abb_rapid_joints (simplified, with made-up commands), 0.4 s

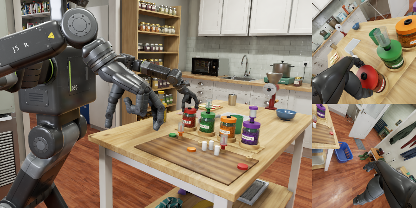R joints 71 81 -48 115 86 -77 18, 413 -365 316, 0 0 -100, 97 26 0, 91, tips 15 -6 124, 24 100 125, 6 100 125, -10 41 66, -21 39 60. L joints 60 87 -73 93 54 -56 64, 426 595 131, 1 0 -100, -72 -69 0, 72, tips 14 -5 124, 24 -92 125, 6 -92 125, -10 -42 56, -22 -42 51. Torso joints 383. Base. Camera 596 -880 480, -24 95 -21, 97 25 3
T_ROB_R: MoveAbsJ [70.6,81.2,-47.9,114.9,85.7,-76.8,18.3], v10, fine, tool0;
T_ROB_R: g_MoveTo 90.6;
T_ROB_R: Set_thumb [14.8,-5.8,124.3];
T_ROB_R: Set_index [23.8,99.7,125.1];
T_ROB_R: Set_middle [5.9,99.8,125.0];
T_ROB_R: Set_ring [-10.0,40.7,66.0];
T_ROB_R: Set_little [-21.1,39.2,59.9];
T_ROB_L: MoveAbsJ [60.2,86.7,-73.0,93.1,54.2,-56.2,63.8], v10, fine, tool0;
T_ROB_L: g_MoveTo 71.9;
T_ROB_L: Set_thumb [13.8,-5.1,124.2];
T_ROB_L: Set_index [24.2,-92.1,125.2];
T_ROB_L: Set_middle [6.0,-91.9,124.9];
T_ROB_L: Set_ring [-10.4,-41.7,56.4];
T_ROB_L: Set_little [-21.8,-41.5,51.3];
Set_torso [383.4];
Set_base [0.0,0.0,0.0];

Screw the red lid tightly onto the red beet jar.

T_ROB_R: MoveAbsJ [70.7,80.9,-47.9,114.7,85.5,-77.0,18.3], v10, fine, tool0;
T_ROB_R: g_MoveTo 91.1;
T_ROB_R: Set_thumb [14.8,-6.1,124.6];
T_ROB_R: Set_middle [6.3,100.3,125.0];
T_ROB_R: Set_ring [-10.1,40.7,65.7];
T_ROB_R: Set_little [-20.9,39.2,60.0];
T_ROB_L: MoveAbsJ [57.3,87.9,-72.8,79.1,103.1,-39.1,-10.9], v150, fine, tool0;
T_ROB_L: g_MoveTo 57.0;
T_ROB_L: Set_thumb [19.0,-55.0,112.4];
T_ROB_L: Set_index [22.1,-64.6,123.3];
T_ROB_L: Set_middle [6.0,-66.1,120.9];
T_ROB_L: Set_ring [-10.3,-43.5,55.5];
T_ROB_L: Set_little [-21.4,-41.5,51.2];
Set_base [-0.1,0.0,0.0];
